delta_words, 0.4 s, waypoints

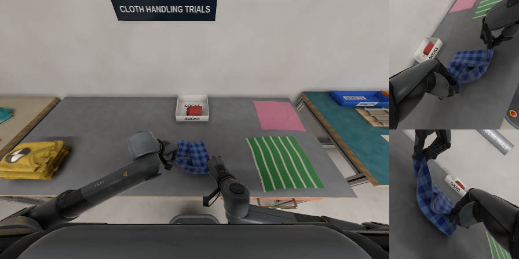R 72 584 228, -6 95 30, -23 -30 93, 0, tips 15 43 123, 24 48 124, 6 50 125, -13 48 121. L -105 535 247, -10 98 -15, -47 -18 -86, 0, tips 16 -42 123, 24 -51 125, 6 -47 124, -13 -47 121. Base. Head 0 52. Camera 1462, 0 79 62, 100 0 0

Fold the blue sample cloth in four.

R right 9 up 38 away 27 tipnear 6 tipright 1t507536480i498479488m500487493r500500500 L up 15 away 22 tipaway 3 ccw 3 tipright 2t506466481i498525488m500510494r499500500 B500500500 E500500
